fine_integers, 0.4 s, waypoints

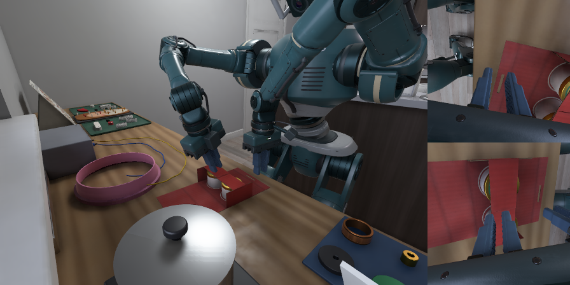R 403 -49 867, -34 6 -94, -94 -7 34, 11. L 266 5 824, 1 1 -100, 99 -14 1, 20. Base. Camera 744 344 1147, -60 -70 -38, -75 66 -3
40318,-4864,86699,21152,-20011,-4364,1071,26633,457,82439,-23709,-20587,-191,1982,0,0,0

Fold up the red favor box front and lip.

40074,-1607,85191,18533,-21249,-4740,212,26659,467,82464,-23699,-20626,-171,1360,-9,-6,0
